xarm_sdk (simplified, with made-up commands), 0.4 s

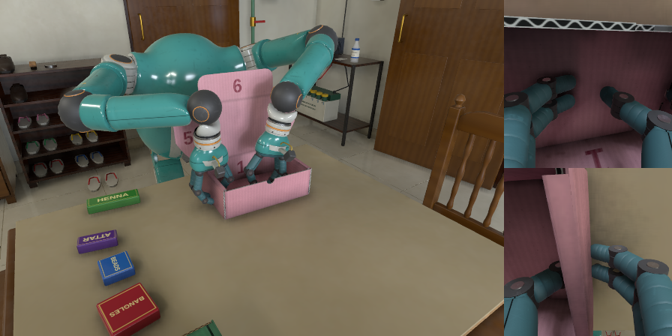R 563 -108 34, -10 6 -99, 2 -100 -6, 4, tips 0 -12 142, 12 9 144, -12 9 144. L 573 22 36, -3 -25 -97, 2 -97 25, 25, tips 0 21 145, 12 -20 146, -12 -21 147. Base. Camera 1234 -331 475, -80 39 -46, 44 90 0
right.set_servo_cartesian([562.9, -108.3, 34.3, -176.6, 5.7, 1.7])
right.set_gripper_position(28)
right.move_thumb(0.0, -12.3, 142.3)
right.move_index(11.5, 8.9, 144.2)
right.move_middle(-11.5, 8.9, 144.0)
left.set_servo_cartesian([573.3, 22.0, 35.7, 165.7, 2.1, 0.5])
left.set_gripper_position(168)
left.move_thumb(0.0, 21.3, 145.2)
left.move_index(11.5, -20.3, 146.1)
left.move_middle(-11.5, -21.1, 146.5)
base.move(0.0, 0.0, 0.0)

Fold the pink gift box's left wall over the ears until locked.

right.set_servo_cartesian([564.3, -108.6, 35.4, -176.6, 5.8, 1.7])
right.set_gripper_position(55)
right.move_thumb(0.0, -14.6, 142.5)
right.move_index(11.5, 11.7, 144.1)
right.move_middle(-11.5, 11.7, 144.1)
left.set_servo_cartesian([572.7, 23.3, 24.6, 165.4, 3.0, 0.4])
left.set_gripper_position(232)
left.move_thumb(0.0, 21.1, 145.0)
left.move_index(11.5, -39.8, 150.2)
left.move_middle(-11.5, -20.8, 146.7)
base.move(-0.1, 0.1, 0.0)
